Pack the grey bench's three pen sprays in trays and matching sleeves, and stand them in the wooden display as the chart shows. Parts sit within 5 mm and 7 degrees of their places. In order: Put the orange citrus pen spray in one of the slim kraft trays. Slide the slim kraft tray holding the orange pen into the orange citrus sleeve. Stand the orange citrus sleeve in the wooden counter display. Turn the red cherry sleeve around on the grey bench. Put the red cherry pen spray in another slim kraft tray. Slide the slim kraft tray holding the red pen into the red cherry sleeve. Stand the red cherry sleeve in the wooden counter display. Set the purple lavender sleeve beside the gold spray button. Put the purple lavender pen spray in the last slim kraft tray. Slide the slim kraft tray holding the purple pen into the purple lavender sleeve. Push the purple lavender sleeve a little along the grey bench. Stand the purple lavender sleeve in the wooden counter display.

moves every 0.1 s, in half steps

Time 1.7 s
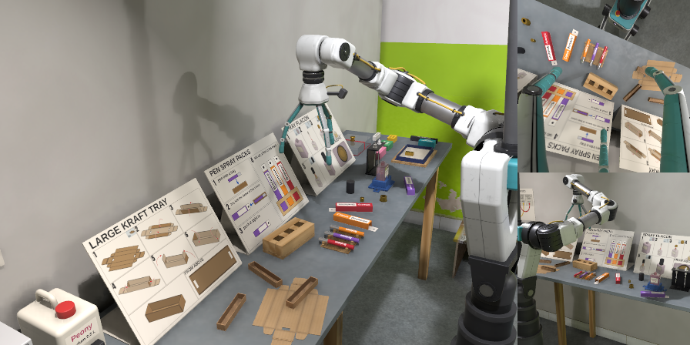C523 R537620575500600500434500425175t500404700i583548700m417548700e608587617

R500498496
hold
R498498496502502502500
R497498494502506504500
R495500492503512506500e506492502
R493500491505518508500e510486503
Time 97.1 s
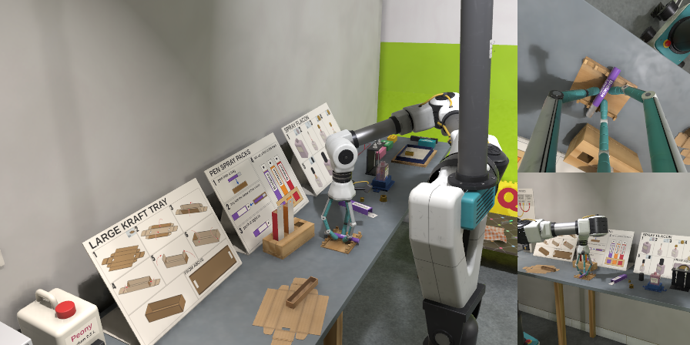C523 R559699582501600500447500415019t500484700i513508699m487508699e643602601

hold
Rm503497499
hold
Ri497497499
R500494496
R497472490500494500500
R490450475500486502500e500482498
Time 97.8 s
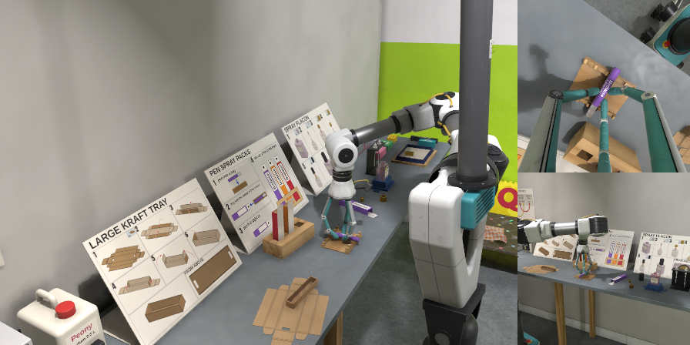C523 R559697582501600500448500415018t500484700i513508699m487508699e643602601

R471444437500464502500e468474501
R452452398500440500500e423466504
R437464370500422498500
R432472358500414498500
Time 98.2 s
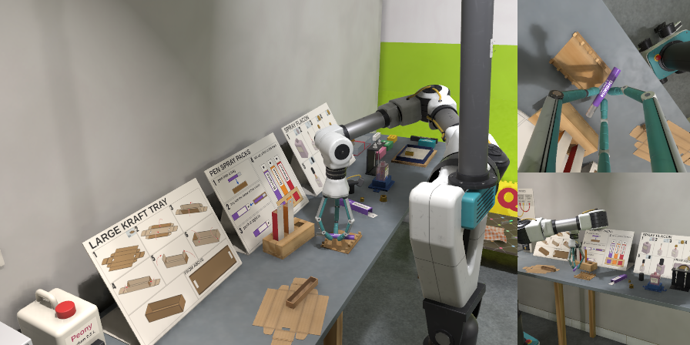C523 R550688565500600500483500402018t500484700i513508699m487508699e631596601

R432480354500412500500
R432488354500412502500e361486482
R432500354498412502500e354488470
R434510356498412500500e351498459
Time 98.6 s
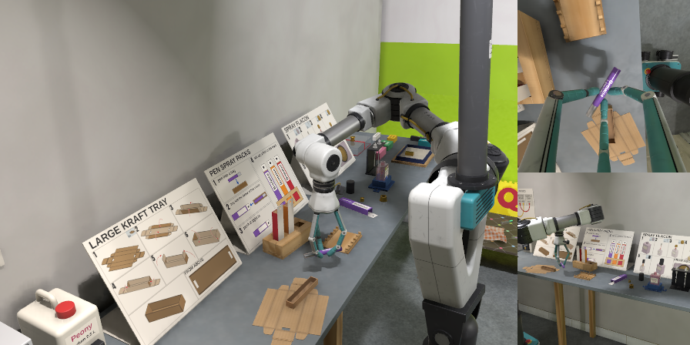C523 R538687539500600501536500407018t500484700i513508699m487508699e604593598

R434516358498414500500
R437518364498418500500
R447516385500432502500
R461510414500448502500
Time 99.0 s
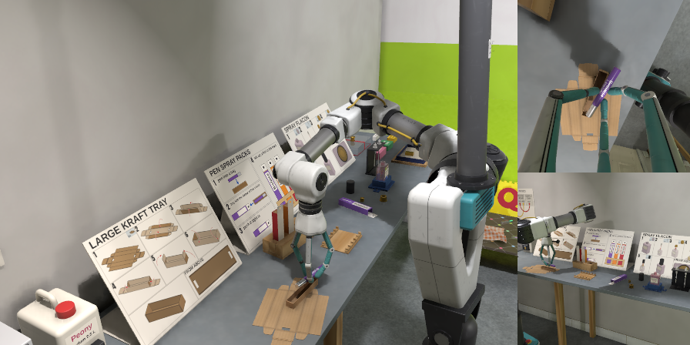C523 R528690517501600501575500434018t500484700i513508699m487508699e578594588

R480506450500470502500
hold
hold
hold
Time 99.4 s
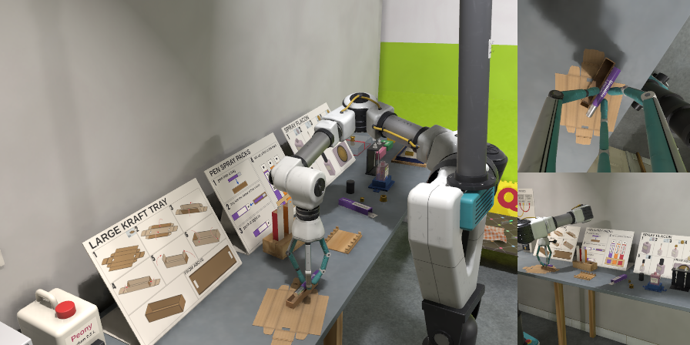C523 R526691513500600500581500441018t500484700i513508699m487508699e572595584

hold
hold
R498498498
hold
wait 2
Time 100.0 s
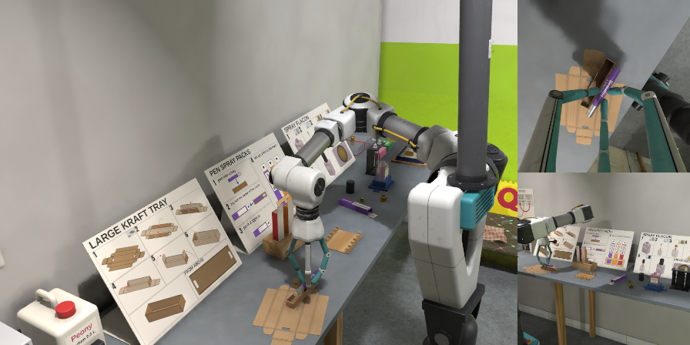C523 R526691513500600500580500441018t500484700i513508699m487508699e573596584

R490508505498500502500
R481516514
R481524514
R487526507
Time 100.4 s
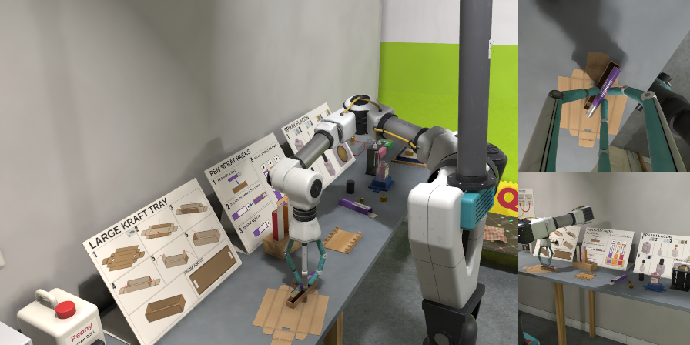C523 R523694515499600499580500441018t500484700i513508699m487508699e573598585

R496520500
hold
hold
hold
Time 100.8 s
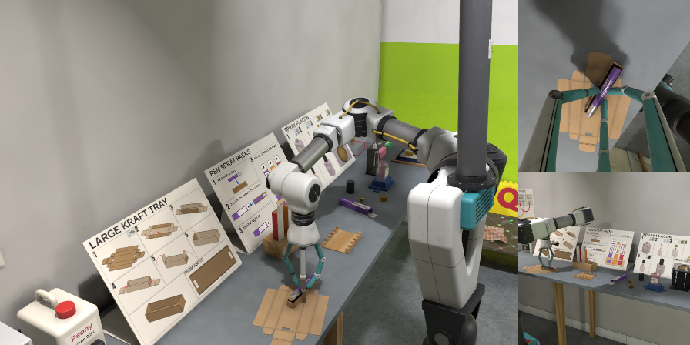C523 R523696515499600499580500441018t500484700i512508699m487508699e573599585

Rt500502499i498498499m502498499
R500500498t500499500i501500500m500500501
Rm499501500
R498498496t500499500i502501500m498501500
R491496483t500498500i503501500m497501500
R483496468t500497500i503502500m496502500e472492478
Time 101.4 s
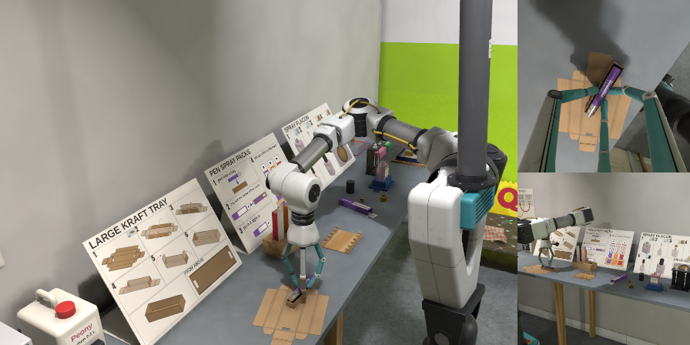C523 R522696515499600499580500441022t500482700i514509699m486509699e572599585

R477496460502500498500t500492500i508504500m492504500e462492471
R477496462t500488500i512506501m488506500e464500473
R484496473e477506484
Re492504495
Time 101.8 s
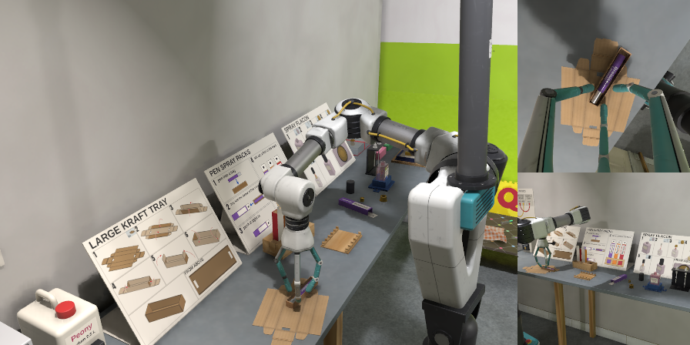C523 R519696509500600500580500441046t500470700i525515700m475515699e566599580

Ri502501500
hold
hold
R500510498t500503500i497498500m502499500
